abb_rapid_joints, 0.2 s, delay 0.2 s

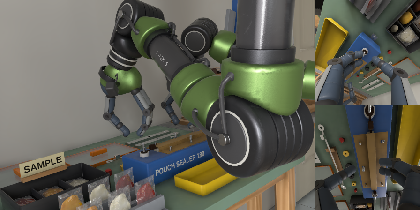R joints -32 4 115 -20 -83 -152, 476 -19 89, 0 0 -100, -100 0 0, 47, tips 0 -32 129, 12 31 131, -12 31 130. L joints -12 -1 127 -20 -96 -137, 465 155 123, 0 -18 -98, 82 57 -10, 19, tips 0 19 145, 12 -18 146, -12 -18 146. Torso joints 608. Base. Camera -113 570 292, 75 -64 -17, -66 -75 -9
T_ROB_R: MoveAbsJ [-31.7,3.8,114.6,-19.7,-83.4,-152.4], vmax, fine, tool0;
T_ROB_R: g_MoveTo 46.6;
T_ROB_R: Set_thumb [0.0,-32.4,129.5];
T_ROB_R: Set_index [11.5,31.3,130.7];
T_ROB_R: Set_middle [-11.5,31.2,130.4];
T_ROB_L: MoveAbsJ [-11.7,-0.7,126.7,-19.5,-95.8,-137.4], vmax, fine, tool0;
T_ROB_L: g_MoveTo 19.2;
T_ROB_L: Set_thumb [0.0,18.5,144.8];
T_ROB_L: Set_index [11.5,-17.8,146.1];
T_ROB_L: Set_middle [-11.5,-17.8,146.0];
Set_torso [608.2];
Set_base [0.0,0.0,0.0];

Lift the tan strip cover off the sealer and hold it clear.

T_ROB_R: MoveAbsJ [-31.7,2.7,112.3,-19.8,-80.1,-151.3], vmax, fine, tool0;
T_ROB_R: g_MoveTo 46.8;
T_ROB_R: Set_thumb [0.0,-32.5,129.4];
T_ROB_R: Set_index [11.5,31.4,130.6];
T_ROB_R: Set_middle [-11.5,31.7,130.3];
T_ROB_L: g_MoveTo 21.1;
T_ROB_L: Set_thumb [0.0,19.7,145.2];
T_ROB_L: Set_index [11.5,-19.2,146.2];
T_ROB_L: Set_middle [-11.5,-19.0,146.3];
Set_base [0.2,0.2,0.0];
